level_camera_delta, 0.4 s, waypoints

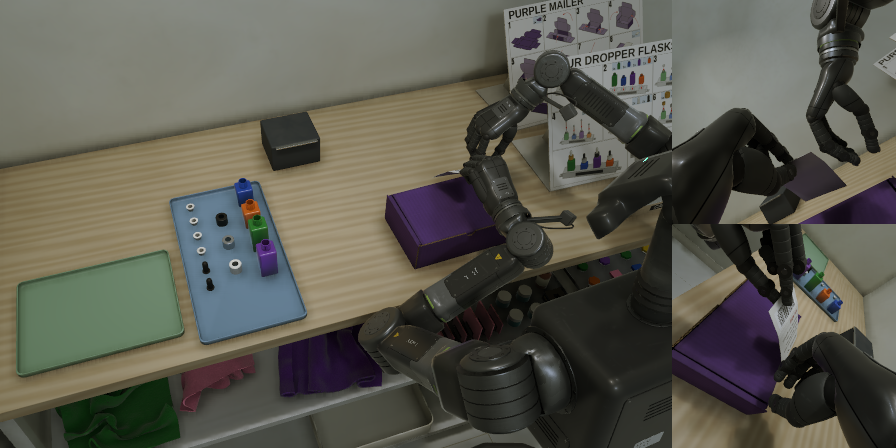R 345 903 1038, -1 100 3, -94 0 -35, 15, tips 15 32 125, 21 61 125, 4 61 125, -12 62 122, -28 64 109. L 292 857 946, -30 53 79, 18 85 -50, 0, tips 15 -40 124, 17 -52 126, 6 -44 68, -10 -41 61, -22 -41 55. Base. Camera 1838, 1 73 68, 100 -2 0

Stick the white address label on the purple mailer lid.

R500499501500500500499t500500500i500500500m500500500r500500500l500500500 L499501500500500500500t500497499i501504499m500500501r500500500l500500500 B500500500
